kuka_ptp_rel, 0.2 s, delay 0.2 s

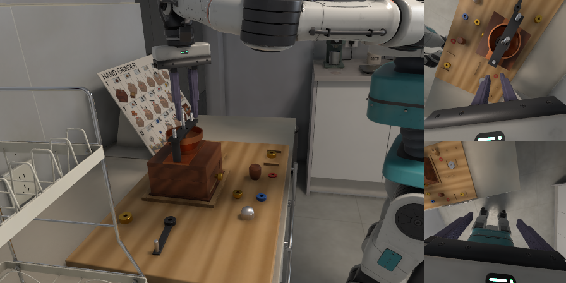R joints 127 13 -84 99 -52 97 -89, 305 7 347, 0 0 -100, 0 -100 0, 128. L joints 98 62 -90 87 93 -97 -8, 487 401 169, -1 0 -100, 54 84 0, 29. Torso joints 394. Base. Camera -36 998 415, 56 -74 -38, -81 -58 -5

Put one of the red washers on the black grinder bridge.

R: PTP_REL {A1 -0.05, A2 0.05, A3 -0.03, A4 0.00, A5 -0.03, A6 0.00, A7 -0.06}
L: PTP_REL {A1 -2.39, A2 -2.05, A3 -0.43, A4 -2.10, A5 -0.77, A6 2.23, A7 7.41}
